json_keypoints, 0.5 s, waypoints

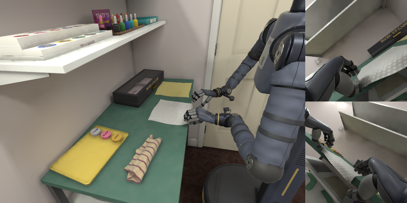R 395 -157 462, 58 50 -64, 49 42 77, 56, tips 15 12 125, 21 82 126, 4 82 125, -13 82 121, -27 85 109. L 393 65 481, 76 8 -65, -64 -7 -76, 29, tips 16 -25 124, 21 -68 126, 4 -68 125, -13 -69 121, -27 -70 110. Base. Camera 230 784 1021, 40 -77 -50, -90 -44 -6
{"right": {"points": [325.6, -217.1, 538.8, 376.5, -172.6, 432.7, 413.2, -140.8, 490.5], "thumb": [15.0, 11.6, 124.8], "index": [20.9, 82.2, 125.6], "middle": [4.2, 82.0, 125.2], "ring": [-12.8, 82.5, 121.3], "little": [-27.5, 85.0, 109.2]}, "left": {"points": [302.2, 55.4, 558.6, 377.6, 63.7, 462.6, 408.8, 67.1, 499.6], "thumb": [15.6, -24.7, 124.2], "index": [20.8, -68.4, 125.6], "middle": [4.2, -68.2, 125.0], "ring": [-12.6, -68.7, 121.5], "little": [-27.4, -70.3, 109.6]}, "base": [0.0, 0.0, 0.000]}

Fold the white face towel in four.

{"right": {"points": [326.4, -207.5, 528.8, 377.2, -163.0, 422.7, 413.9, -131.2, 480.4], "thumb": [15.1, 11.7, 124.8], "index": [20.8, 82.2, 125.6], "ring": [-12.7, 82.6, 121.2], "little": [-27.2, 84.4, 108.9]}, "left": {"points": [301.7, 54.6, 558.4, 377.1, 62.8, 462.4, 408.3, 66.2, 499.4], "thumb": [15.5, -24.4, 124.0], "index": [20.7, -69.1, 125.5], "middle": [4.1, -68.1, 125.0], "ring": [-12.6, -68.8, 121.5], "little": [-27.3, -70.1, 109.5]}}
